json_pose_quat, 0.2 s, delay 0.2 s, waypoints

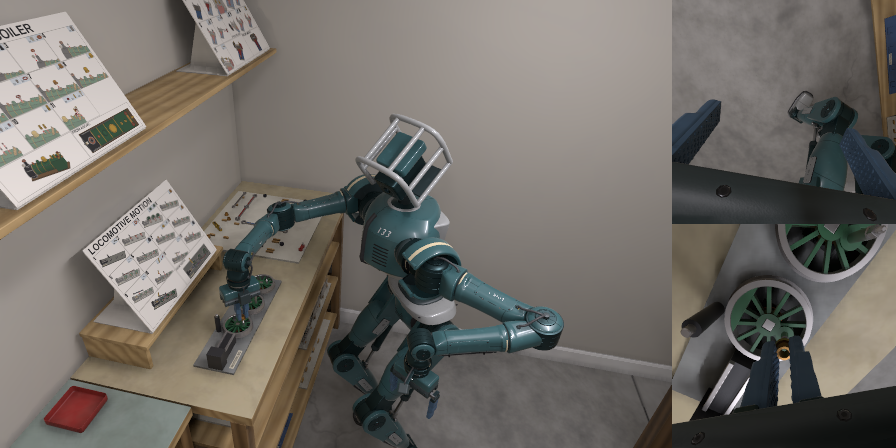R 553 -6 74, 1 -1 -100, -98 -19 0, 12. L 189 420 33, 0 0 -100, 42 -91 0, 110. Base. Camera 695 1104 1107, -31 -78 -54, -93 36 2
{"right": {"position": [0.553, -0.006, 0.074], "rotation": [0.001, 0.772, -0.635, 0.004], "gripper": 0.012}, "left": {"position": [0.189, 0.420, 0.033], "rotation": [0.001, 0.976, 0.216, 0.000], "gripper": 0.110}, "base": [0.000, 0.000, 0.000]}

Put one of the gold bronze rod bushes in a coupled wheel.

{"right": {"position": [0.552, -0.006, 0.066], "gripper": 0.000}, "left": {"position": [0.190, 0.420, 0.034]}}
